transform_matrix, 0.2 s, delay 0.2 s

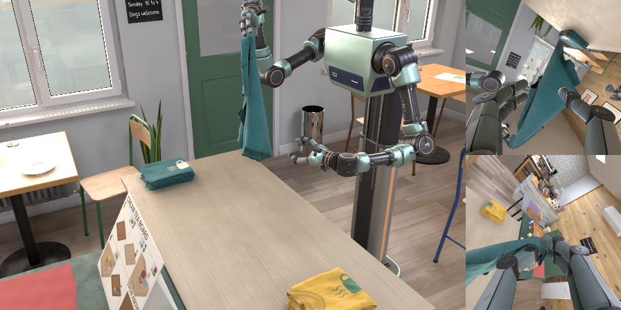R 570 -22 747, 49 81 -32, 55 0 84, 0, tips 0 -5 146, 12 4 146, -12 6 149. L 458 138 317, 33 -94 -3, 85 31 -43, 48, tips 0 33 145, 12 -32 147, -12 -32 147. Base. Camera 1297 1444 1035, -36 -83 -43, -91 42 -4
right matrix: -0.677 0.550 0.489 0.570 0.585 -0.003 0.811 -0.022 0.448 0.835 -0.320 0.747; gripper: 0.000; thumb: 0.000 -0.005 0.146; index: 0.012 0.004 0.146; middle: -0.012 0.006 0.149
left matrix: -0.414 0.849 0.329 0.458 -0.113 0.311 -0.944 0.138 -0.903 -0.428 -0.033 0.317; gripper: 0.048; thumb: 0.000 0.033 0.145; index: 0.012 -0.032 0.147; middle: -0.012 -0.032 0.147
base: 0.000 0.000 0.000

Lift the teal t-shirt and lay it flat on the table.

right matrix: -0.690 0.553 0.468 0.570 0.559 -0.004 0.829 -0.008 0.460 0.833 -0.306 0.743; thumb: 0.000 0.022 0.130; index: 0.012 -0.014 0.137; middle: -0.012 -0.018 0.136
left matrix: -0.225 0.909 0.350 0.460 -0.065 0.345 -0.936 0.138 -0.972 -0.233 -0.018 0.346; gripper: 0.046; thumb: 0.000 0.032 0.145; index: 0.012 -0.031 0.147; middle: -0.012 -0.031 0.147
